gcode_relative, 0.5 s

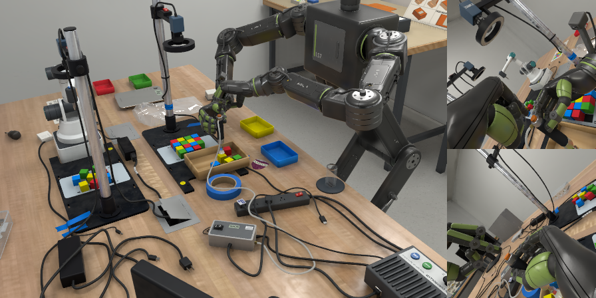R 514 -25 158, 5 100 -1, 100 -5 6, 18, tips 15 28 125, 21 62 126, 4 60 125, -12 59 121, -28 57 109. L 509 -13 209, 49 -25 -84, -54 66 -52, 0, tips 21 -44 80, 17 -48 125, 6 -44 74, -10 -40 66, -22 -39 60. Base. Camera 1064 1195 846, -36 -78 -51, -89 44 -5

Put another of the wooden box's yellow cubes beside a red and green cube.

T1 G91 G1 X-0.2 Y0.5 Z-3.4 A0.0 B0.0 C0.0 S3.0
T2 G91 G1 X0.3 Y0.2 Z-2.9
